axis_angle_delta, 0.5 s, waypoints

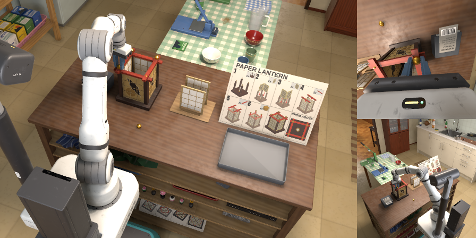R 596 157 223, 0 0 -100, 16 99 0, 20. Base. Camera -476 -407 1282, 63 16 -76, 31 -95 6

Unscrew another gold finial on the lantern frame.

position: 0.0 -0.1 0.1; rotation: 0.00 -0.01 1.00 69.9; gripper: 0.0
base: 0.0 0.0 0.0
